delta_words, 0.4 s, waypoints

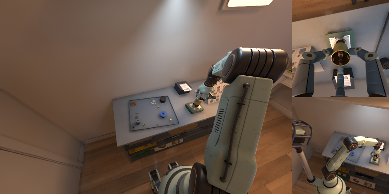R 428 586 507, 0 100 0, -93 1 38, 44, tips 0 -30 146, 27 16 146, -26 15 146. Base. Camera 1515, 0 74 67, 100 0 0

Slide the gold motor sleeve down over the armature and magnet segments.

R down 21 close 15t500513495i484492494m515493494 B500500500
